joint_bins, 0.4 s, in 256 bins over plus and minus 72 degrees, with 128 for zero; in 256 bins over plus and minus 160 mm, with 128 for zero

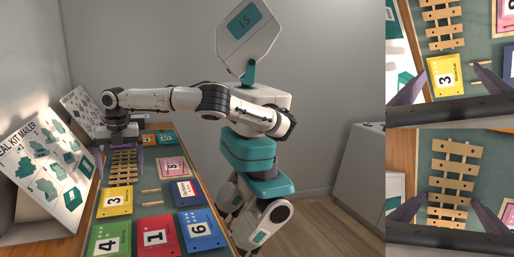R joints 92 -1 -87 42 -92 94 -49, 593 -27 29, 0 0 -100, -100 -3 0, 117. L joints 114 21 -119 61 -61 84 125, 586 186 92, 0 0 -100, -100 -3 0, 117. Torso joints 306. Base. Camera 503 885 505, -21 -91 -35, -98 21 3

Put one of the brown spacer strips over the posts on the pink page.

128 128 128 128 128 128 128 199 128 128 128 128 128 128 128 233 128 128 128 128
